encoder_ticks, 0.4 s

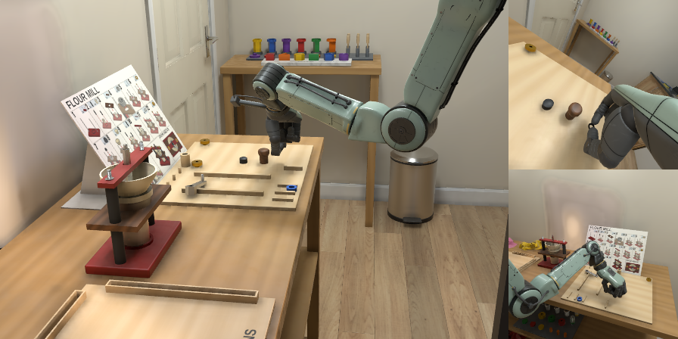R joints -20 14 94 -37 -96 70, 607 59 47, 1 -1 -100, 52 -85 2, 1, tips 22 41 129, 24 68 131, 8 53 77, -14 51 69. Torso joints 741. Base. Camera -524 1048 582, 73 -58 -36, -63 -77 -3
1826,2204,3112,1624,952,2848,1,22,41,129,24,68,131,8,53,77,-14,51,69,741,0,0,2048

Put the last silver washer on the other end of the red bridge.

1728,2213,3188,1625,910,2762,0,23,45,127,25,64,129,8,53,77,-14,51,68,741,0,0,2048
